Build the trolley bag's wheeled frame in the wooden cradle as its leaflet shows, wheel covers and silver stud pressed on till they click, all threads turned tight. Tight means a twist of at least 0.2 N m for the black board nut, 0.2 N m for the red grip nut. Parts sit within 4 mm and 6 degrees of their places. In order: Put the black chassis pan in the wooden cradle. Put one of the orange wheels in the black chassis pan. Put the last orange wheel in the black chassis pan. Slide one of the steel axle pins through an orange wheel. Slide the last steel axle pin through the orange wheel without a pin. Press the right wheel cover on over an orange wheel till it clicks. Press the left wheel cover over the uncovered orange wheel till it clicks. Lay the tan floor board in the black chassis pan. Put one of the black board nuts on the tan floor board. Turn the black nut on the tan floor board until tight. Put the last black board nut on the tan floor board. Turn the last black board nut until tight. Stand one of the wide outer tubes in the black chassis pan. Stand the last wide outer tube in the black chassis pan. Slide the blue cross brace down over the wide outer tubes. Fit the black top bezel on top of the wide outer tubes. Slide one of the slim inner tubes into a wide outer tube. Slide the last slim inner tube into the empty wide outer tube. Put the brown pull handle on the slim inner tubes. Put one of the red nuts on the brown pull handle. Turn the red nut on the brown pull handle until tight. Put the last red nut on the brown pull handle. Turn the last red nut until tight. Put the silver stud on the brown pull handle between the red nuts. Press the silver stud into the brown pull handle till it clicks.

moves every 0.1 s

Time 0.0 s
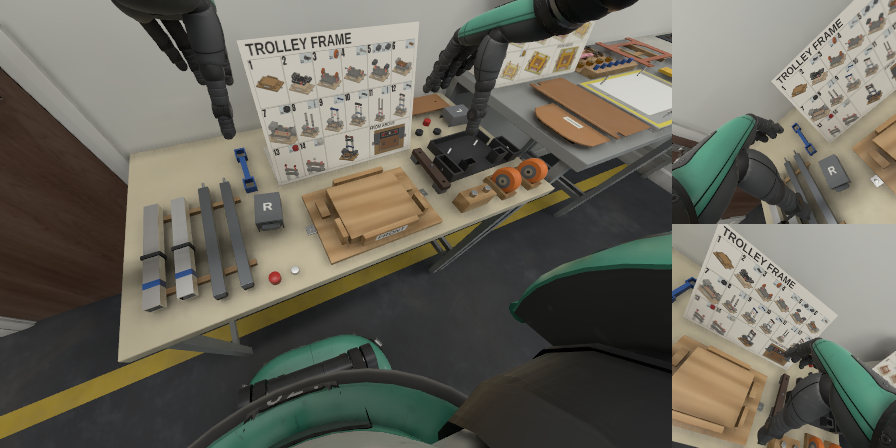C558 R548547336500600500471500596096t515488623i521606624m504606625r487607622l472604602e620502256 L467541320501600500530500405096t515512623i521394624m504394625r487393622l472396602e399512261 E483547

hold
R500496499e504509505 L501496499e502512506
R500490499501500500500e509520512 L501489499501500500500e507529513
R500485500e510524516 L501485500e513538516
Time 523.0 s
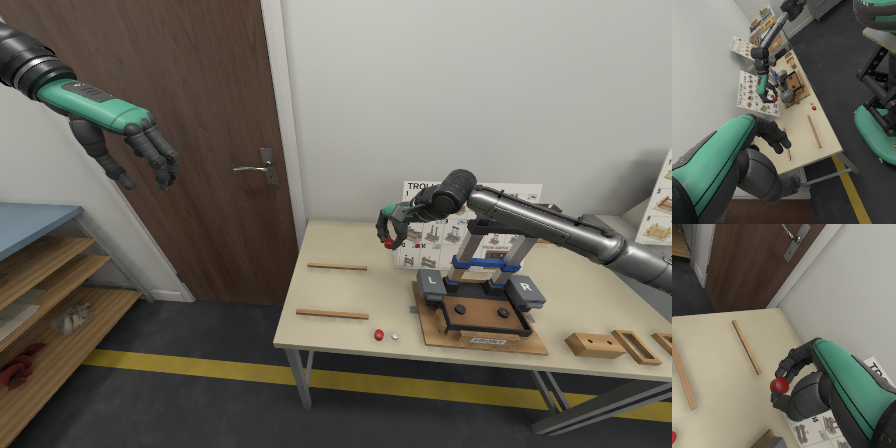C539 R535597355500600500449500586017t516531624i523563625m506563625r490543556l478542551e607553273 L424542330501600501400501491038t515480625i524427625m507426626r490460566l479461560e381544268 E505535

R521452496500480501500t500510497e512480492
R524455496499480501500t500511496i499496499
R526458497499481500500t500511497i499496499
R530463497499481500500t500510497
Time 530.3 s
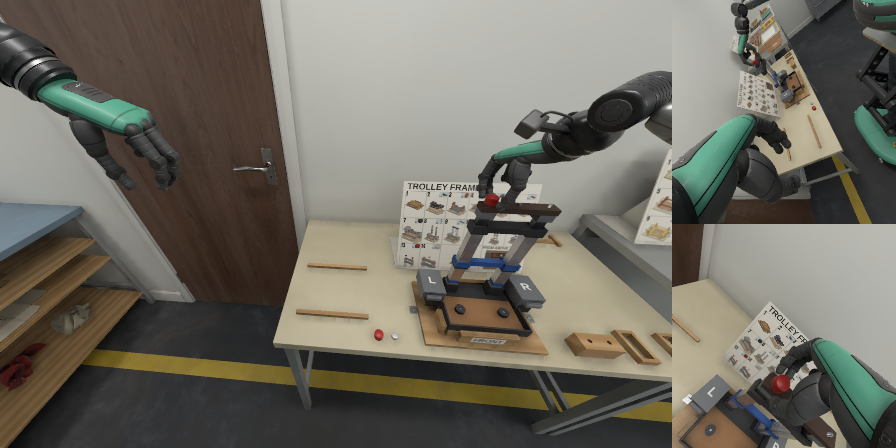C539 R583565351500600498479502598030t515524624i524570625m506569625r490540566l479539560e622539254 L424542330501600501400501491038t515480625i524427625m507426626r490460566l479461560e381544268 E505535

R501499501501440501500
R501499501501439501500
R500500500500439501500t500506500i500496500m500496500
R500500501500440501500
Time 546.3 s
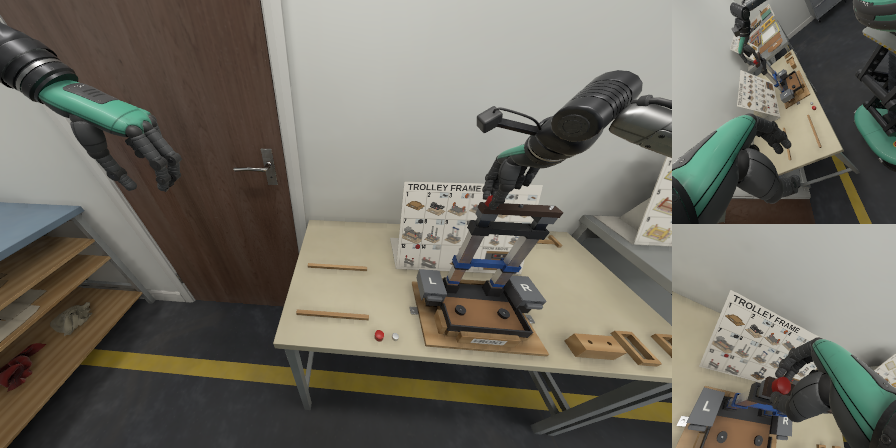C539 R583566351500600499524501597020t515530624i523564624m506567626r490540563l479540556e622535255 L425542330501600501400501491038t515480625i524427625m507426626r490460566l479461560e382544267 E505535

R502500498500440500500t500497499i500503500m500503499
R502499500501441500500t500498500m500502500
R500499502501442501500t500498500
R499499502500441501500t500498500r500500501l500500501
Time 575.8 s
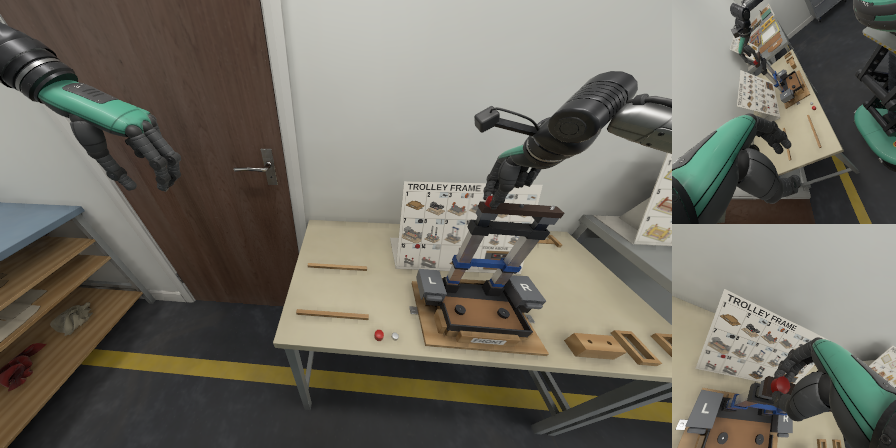C539 R584566352499600500537500593016t514532624i524562625m506564625r490543556l478542551e621530256 L425542330501600501400501491038t515480625i524427625m507426626r490460566l479461560e381544268 E505535

Rt503517495i499493498m500491497
Rt501506499i500497499m500497499
Rt500499500i500501500m500501500
Rm500501500
Rt500499500i499502500m500502500
Rt500498500i500502500m500502500
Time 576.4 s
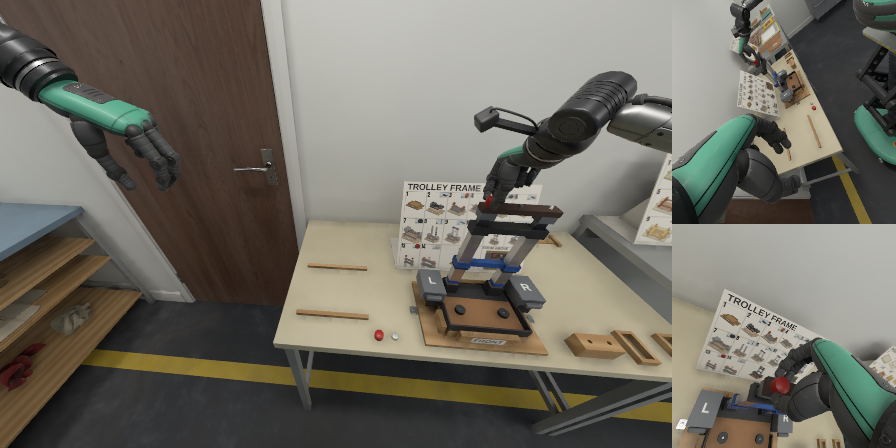C539 R584566352499600500538500593021t514530624i523564625m506566625r490543556l478542551e620530256 L425542330501600501400501491038t515480625i524427625m507426626r490460566l479461560e381544268 E505535

Rt500494500i500506500m500505500r500499501l500499501
Rt501494500i500506500r500499502l500500503
Rt501496500i500504500m500502500r500498506l500499504
Rr500499504l501497504
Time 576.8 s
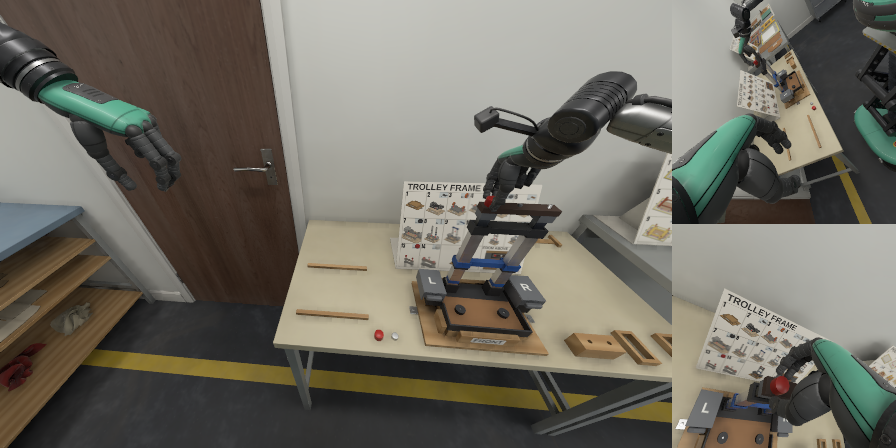C539 R584566352499600500538500593031t515524624i523570625m506570625r490541560l478541555e620530256 L424542330501600501400501491038t515480625i524427625m507426626r490460566l479461560e381544268 E505535

R500499499500497500500r501497504l501498504
R500499499499480500500r501498503l501499504
R500500499499461500500r500499503
R502500500500450500500
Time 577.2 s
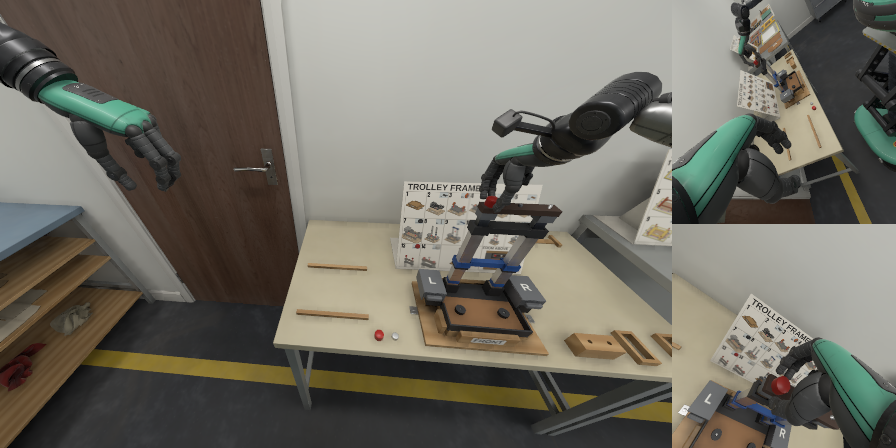C539 R583566351500600498504502600031t515524624i524570625m506570625r490539564l479539559e622532254 L425542330501600501400501491038t515480625i524427625m507426626r490460566l479461560e381544268 E505535

R502500500501451500500r500501501e505504490
R501499500501468501500r500501501
R500498501501486501500r500501501
hold
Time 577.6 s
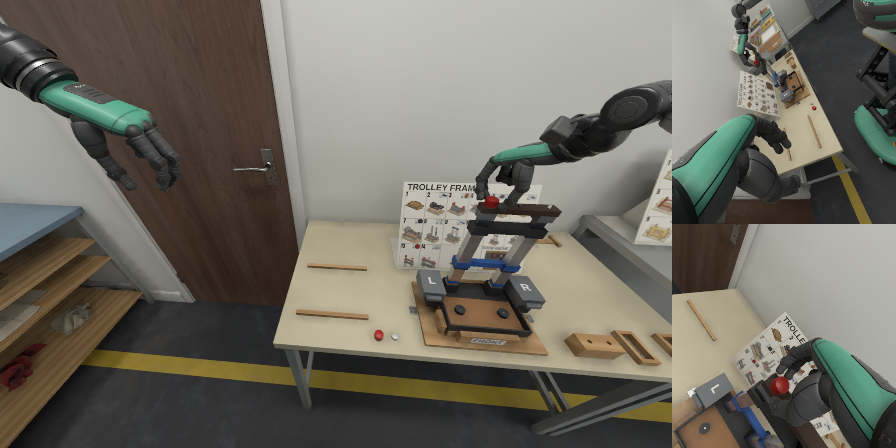C539 R584566352500600499466500594031t515524624i524570625m506570625r490540565l479539559e623533252 L425542330501600501400501491038t515480625i524427625m507426626r490460566l479461560e381544268 E505535

Rr500500501
hold
R501500499t500506500i500494500m500495500
Rt500510500i500490500
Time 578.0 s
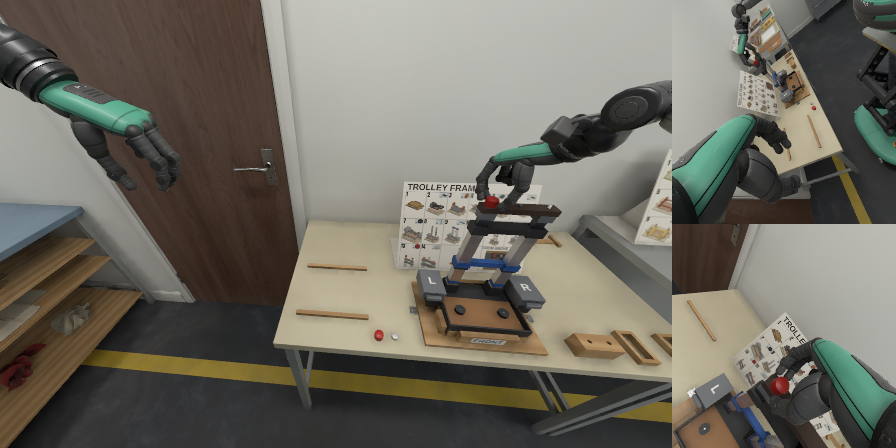C539 R584566352499600500466500594025t515527624i524567626m506567626r490540566l479539559e623533252 L424542330501600501400501491038t515480625i524427625m507426626r490460566l479461560e381544268 E505535

Rt500505500i500495500m500494500
Rt500504500i500495500m500494500
Rt501506499i499495499m500497499
Rt502520493i498489497m500492496r500501498l500501498
Rt503525491i498489496m499491495r500500497l501500497
Rt502520493i499490496m499492496r500500497l501501497
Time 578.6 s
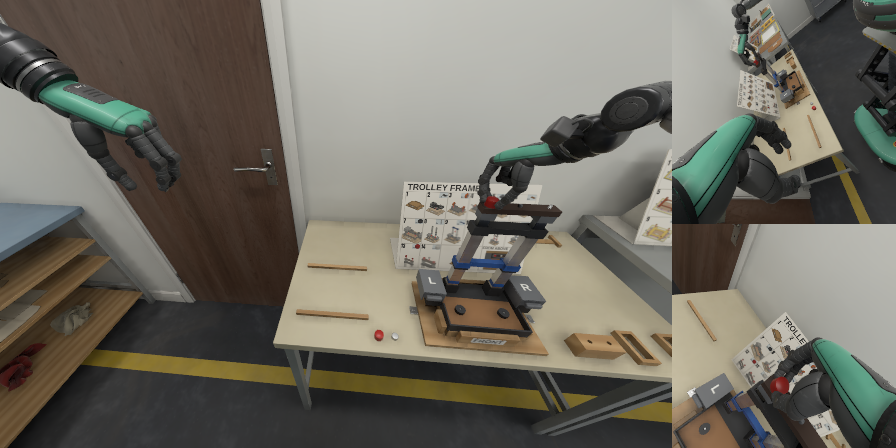C539 R584566352499600500466500594016t515532624i524562626m506564625r490540564l479539557e623533251 L424542330501600501400501491038t515480625i524427625m507426626r490460566l479461560e381544268 E505535

Rt502517494r500500497l501501497
Rt502516495i499491497r500500497
R500499500500503500500m500493497r500500497l500500498
R500499499500509500500t502517494r500500497l500500498
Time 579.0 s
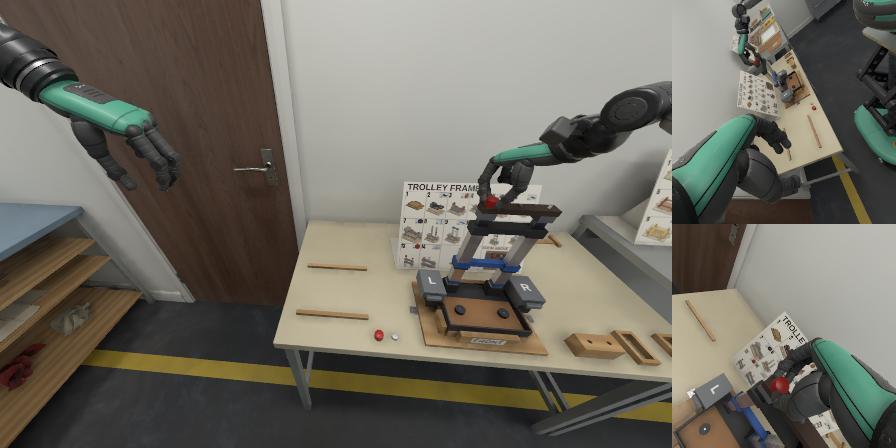C539 R584566352499600500469500595016t515532624i524561625m506564625r491540560l479540554e623533251 L424542330501600501400501491038t515480625i524427625m507426626r490460566l479461560e381544268 E505535

R500499499500514500500
R500499499500515500500r500501497l500501498
R500499500500515500500
R500499500500515500500
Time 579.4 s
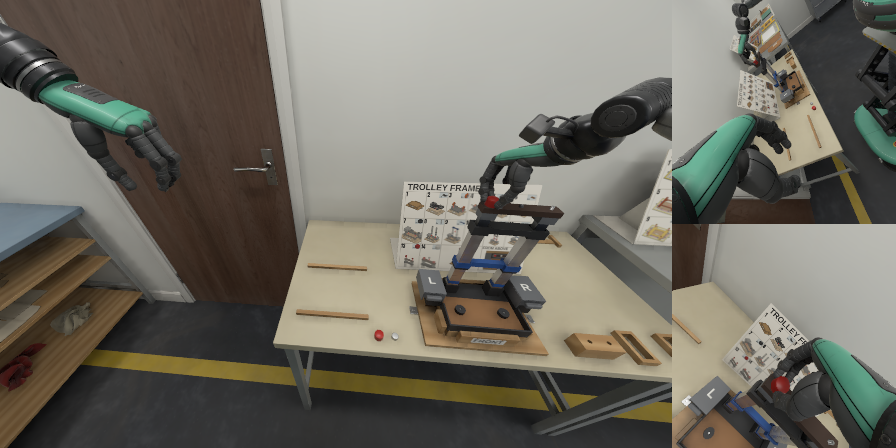C539 R584566352499600500489500599015t513533624i525561625m506564625r491541557l479541552e623532251 L425542330501600501400501491038t515480625i524427625m507426626r490460566l479461560e381544268 E505535

R500499500500515500500t504516495r499501499l500501499
R500499499500515500500
R500499499500515500500
R500499500499515500500t505516495i497491497m500492497r500502499
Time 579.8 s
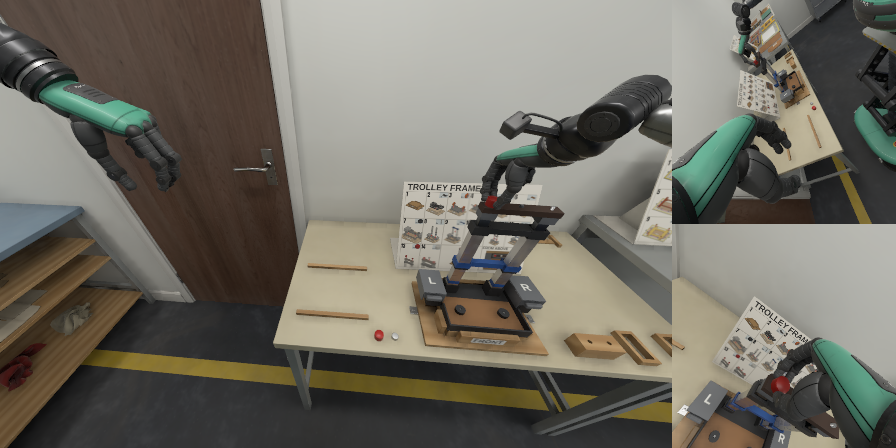C539 R584566351499600500510500599015t513533624i525561625m506564625r490542556l478542551e623532252 L425542330501600501400501491038t515480625i524427625m507426626r490460566l479461560e381544268 E505535

R500500500499515500500
R500500500500515499500t506519493i497489496m500491496
R500500499500515499500t506522492i498487496m500489496e497494507
R500500499499515500500t507523491i497487495
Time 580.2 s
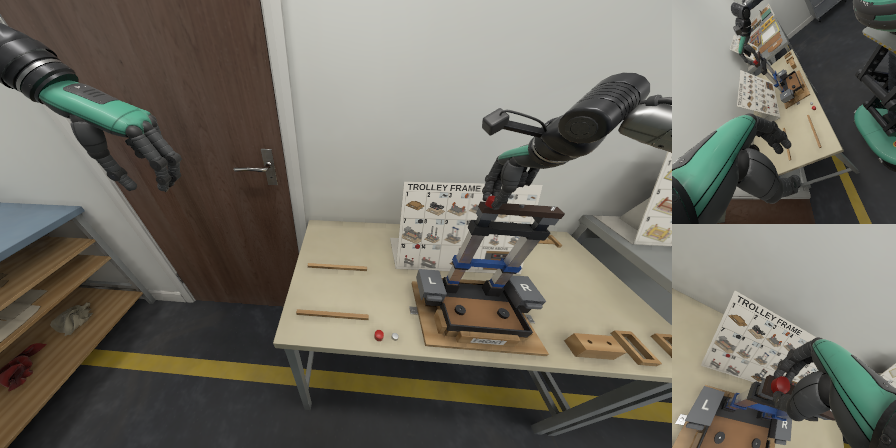C539 R584566351499600500531500595015t512533624i525561625m506564625r490543556l478542551e622531255 L425542330501600501400501491038t515480625i524427625m507426626r490460566l479461560e381544268 E505535

R500500499499512500500i497487495
hold
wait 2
Rt504512497i499494498m500494498
Rt500499500i500499500m500499500
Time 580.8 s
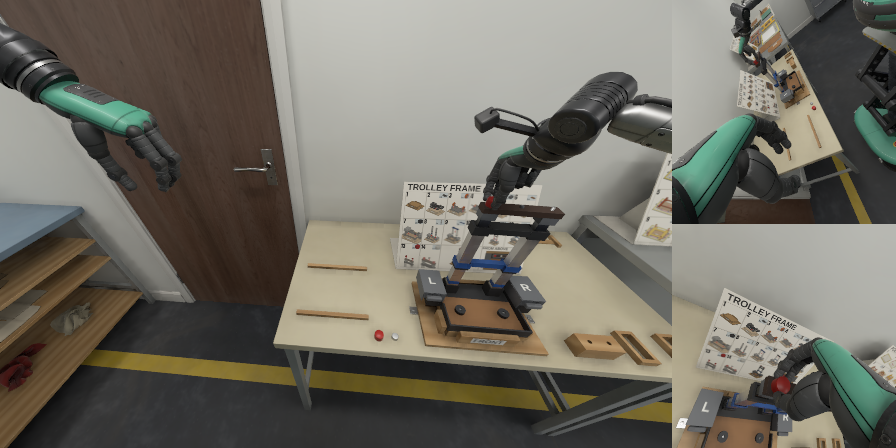C539 R584566351499600500538501593016t512532624i525561625m506564625r490543556l478542551e621530256 L425542330501600501400501491038t515480625i524427625m507426626r490460566l479461560e381544268 E505535

Ri500501500m500501500
Rt500499500i499502500m500502500
Rt501499500i499503500m500502500
Rt501498500i500503500m500503500
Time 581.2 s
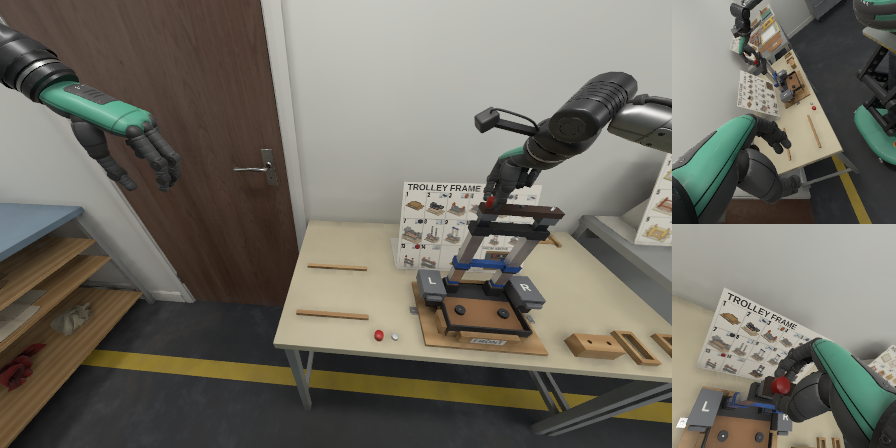C539 R584566351499600499538501593021t512530624i524564625m506567625r490543556l478542551e621530256 L425542330501600501400501491038t515480625i524427625m507426626r490460566l479461560e381544268 E505535

Rt502494500i500507500m500505500r500498504l500498502
R500499500t502494500m500503500l500499503
Rt502496500i499503500r500498507l501498506
Rl500500504
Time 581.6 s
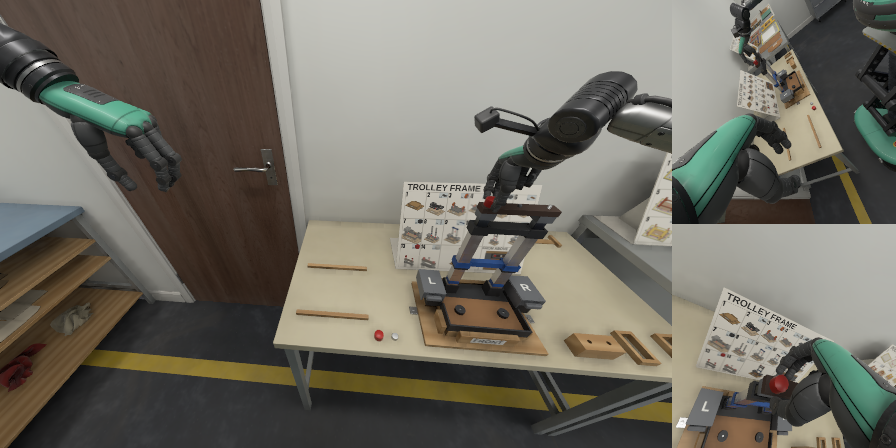C539 R584566351499600499538501593031t514524624i524570625m506570625r490541562l479540556e620530256 L424542330501600501400501491038t515480625i524427625m507426626r490460566l479461560e381544268 E505535

R500500500500489500500r500500504l500500502
R500500500500470500500r500500502l500500502
R501500499500455500500r500500502
R501499499501449501500
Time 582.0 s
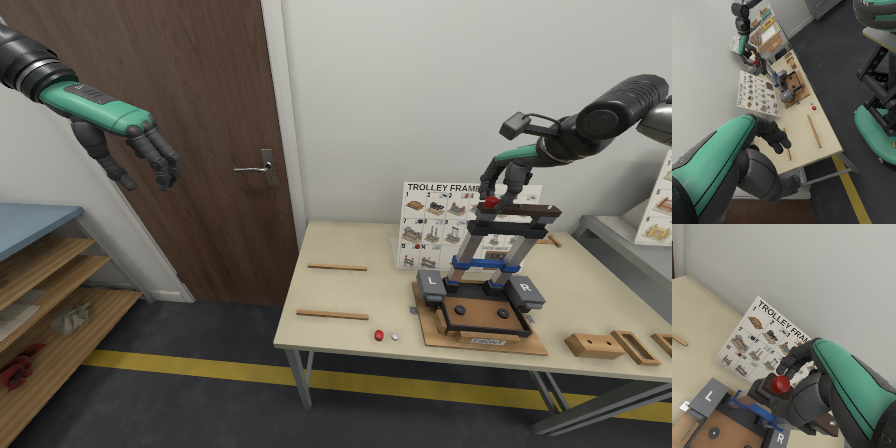C539 R584566351500600498496502600031t514524624i523570625m506570625r490541565l478540558e622532253 L425542330501600501400501491038t515480625i524427625m507426626r490460566l479461560e381544268 E505535

R501499500501458501500l500500501
R501499501501477501500
hold
Rl501499501
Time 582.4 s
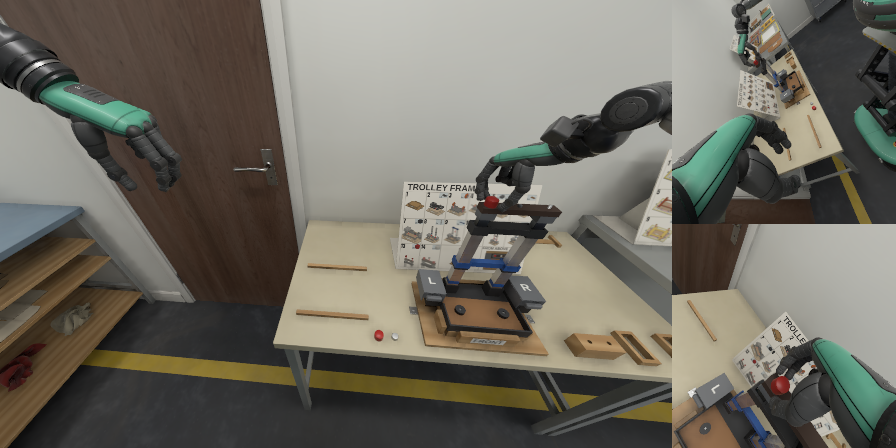C539 R584566351499600499467500594031t514524624i523570625m506570625r490541565l478540559e623534252 L425542330501600501400501491038t515480625i524427625m507426626r490460566l479461560e381544268 E505535

hold
Rt501502500i500497500m500497500
Rt501508500i500492500m500492500r500500501
Rt501503500i500498500m500499500
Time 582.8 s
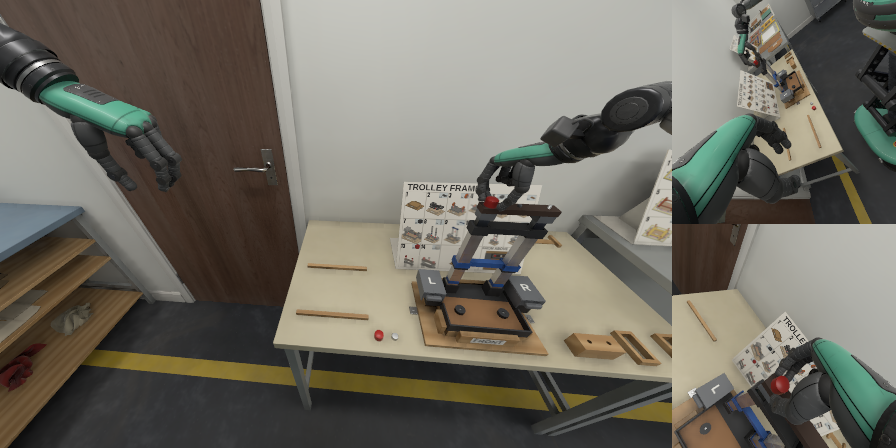C539 R584566352499600499467500594022t515528624i523565626m506565625r490541566l479539560e623534252 L424542330501600501400501491038t515480625i524427625m507426626r490460566l479461560e381544268 E505535

Rt501515496i499493498m500494497r500500498l500500498
Rt503529489i498486495m500487494r500500497
Rt504536483i498480493m499481492r500500497l501500497
Rt504534484i498480493r500500497
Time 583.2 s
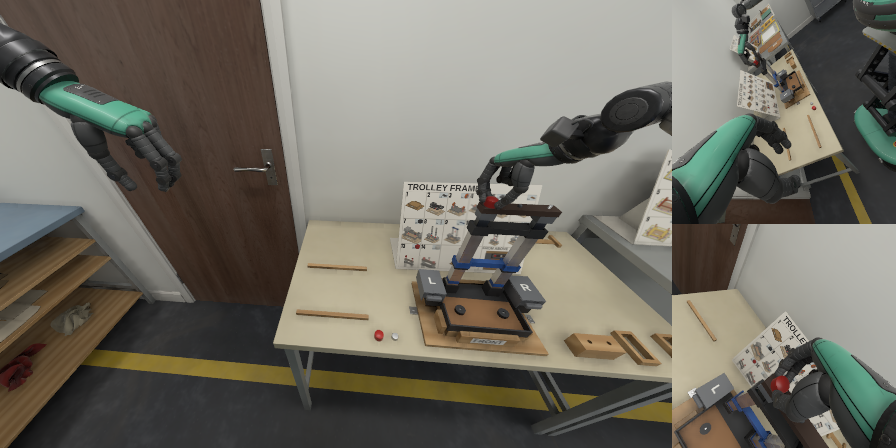C539 R584566352499600499467500594015t515533623i524563625m505563624r490540563l479539557e623534252 L424542330501600501400501491038t515480625i524427625m507426626r490460566l479461560e381544268 E505535

Rr500500497l501501497
R500499499500501500500r500500497
R500499500500506500500i496483493r500500497l500500498
R500499500500511500500t505531486i496484494m501484493r500500497l500500498
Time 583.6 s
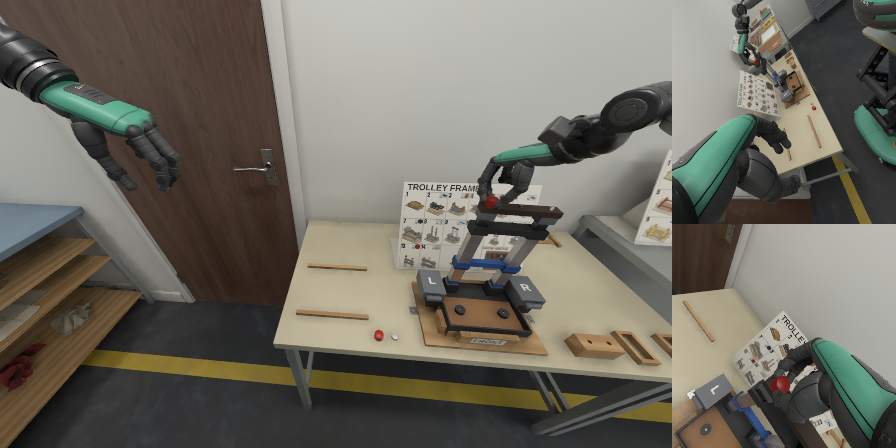C539 R584566352499600499472500596014t514533623i524562625m504564624r490540559l479540554e623534251 L425542330501600501400501491038t515480625i524427625m507426626r490460566l479461560e381544268 E505535

R500499500500514500500t505529486i496485494l500500498e501495498
R500499499500515500500t506528488i497486495m501485494r500501498l500501498
R501499499500515500500t506527488
R501500500500515500500t506526489i498487495r499501499l500501499
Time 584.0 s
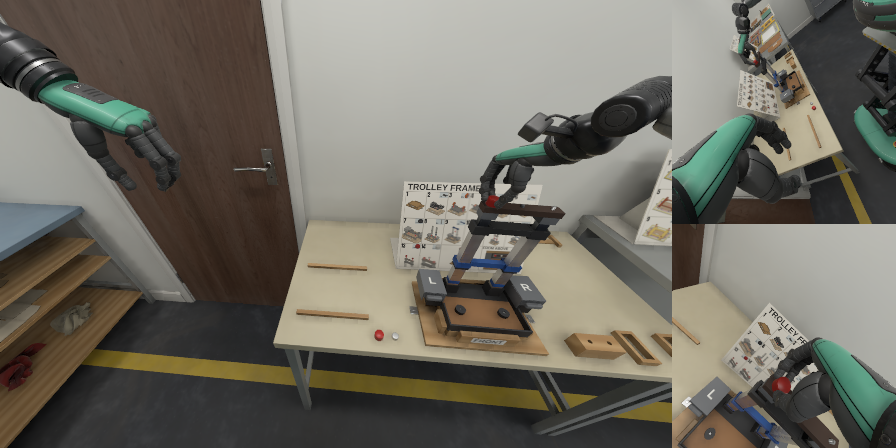C539 R584565351499600500491500600015t513533623i524561625m505564625r491541557l479540552e623532251 L424542330501600501400501491038t515480625i524427625m507426626r490460566l479461560e381544268 E505535

R500500500500515500500i497488496m501485494r499501499l500501499
R500500500499516499500t506525490i497489496
R500500500499516500500t507524490m500486493r500501499
R500500500499515500500t508524491m499486494r500502499
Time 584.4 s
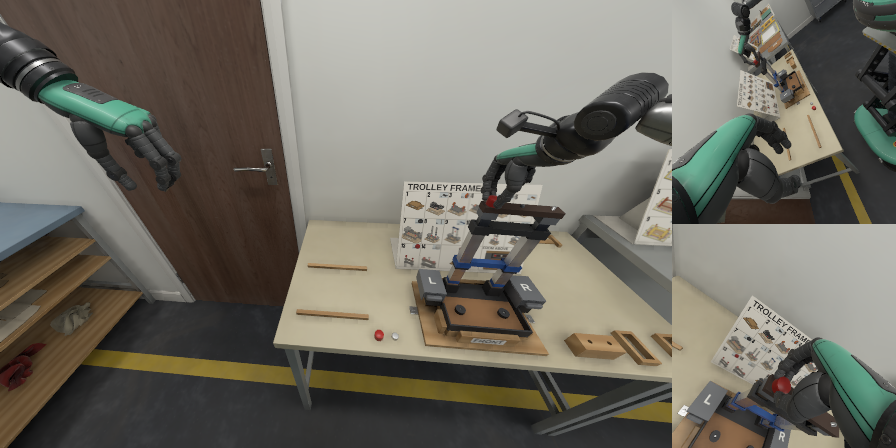C539 R584565352499600500513500599015t512533623i524561624m507565625r490542556l478541551e623531253 L425542330501600501400501491038t515480625i524427625m507426626r490460566l479461560e381544268 E505535

R500500499500515500500i498490497
R501500499500515499500t509524490m499485494
R501500499500515500500
R501500500499514500500
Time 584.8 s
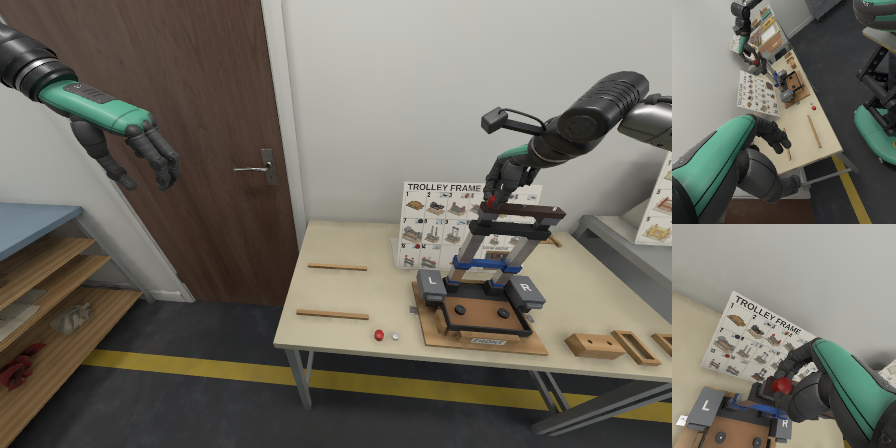C539 R584565351499600500532500595015t512533623i524560625m507565625r490543556l478541551e621531255 L425542330501600501400501491038t515480625i524427625m507426626r490460566l479461560e382544268 E505535

R501500500499510500500t511524490
hold
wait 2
Rt505513496i499496498m499492497
Rt499500500i500499500m500499500
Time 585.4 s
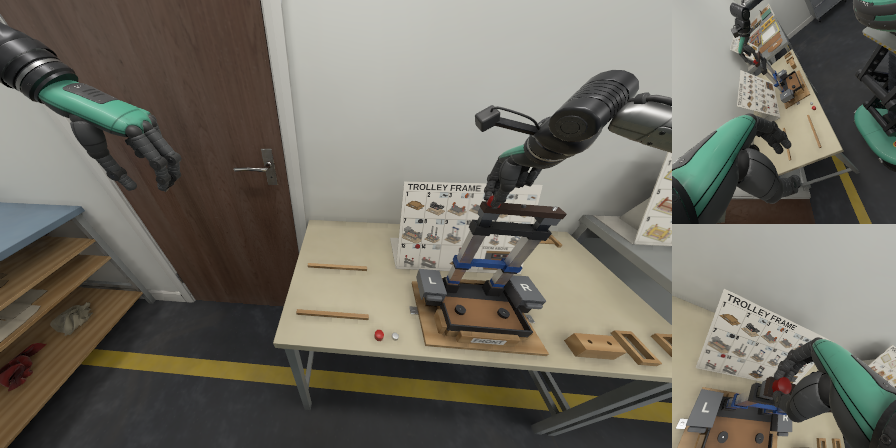C539 R584565352499600500538501593015t513533623i524560624m507565625r490543556l478541551e621530256 L425542330501600501400501491038t515480625i524427625m507426626r490460566l479461560e381544268 E505535

Rt500499500i500501500m500501500
Rt500499500i500502500m500502500
Rt501499500i500503500m500502500
Rt500498500i500503500m500503500
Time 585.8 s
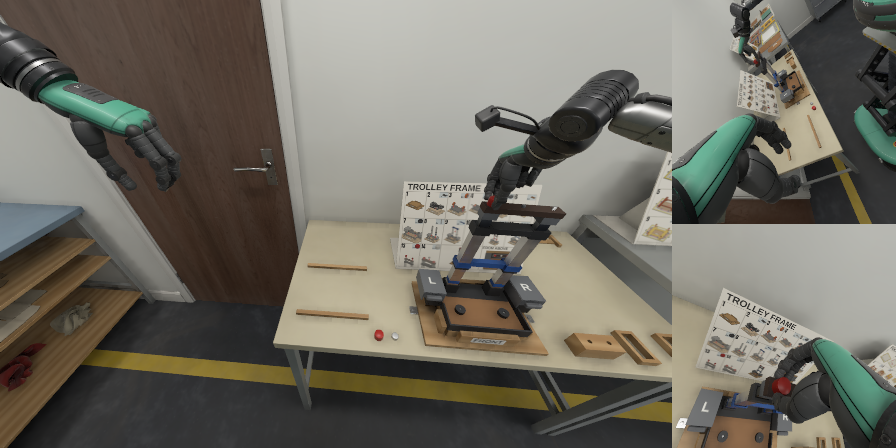C539 R584566351499600499538501592020t513530624i524562625m507567625r490543556l478541551e620530256 L424542330501600501400501491038t515480625i524427625m507426626r490460566l479461560e381544268 E505535

Rt501494500i500507500m500504500r500498503l500500502
Rt502494500i500508500m500502500r500499503l500499503
Rt502496501i499506501r500498506l501498506
Ri500502501r500499503
